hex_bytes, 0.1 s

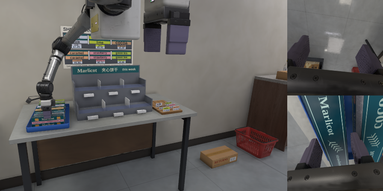R -583 442 1150, 0 100 0, -34 0 94, 58. L 40 5 421, 0 100 0, -38 0 92, 94. Base. Camera 529, 1 25 97, 100 -3 0

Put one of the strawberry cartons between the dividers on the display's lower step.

800800800800800800614800800800800800800000800800800
